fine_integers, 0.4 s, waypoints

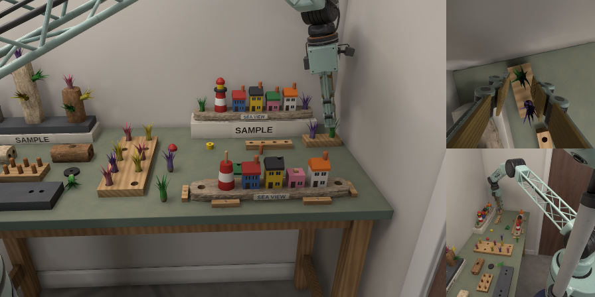R 1098 -118 91, 9 -19 -98, -92 -40 0, 40. Base. Camera 55 -567 544, 67 58 -46, 66 -76 -1
109830,-11796,9147,25226,-16557,2693,4031,0,0,0

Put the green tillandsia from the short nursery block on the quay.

109498,-11722,14492,25184,-16588,2696,4033,-10,0,-2
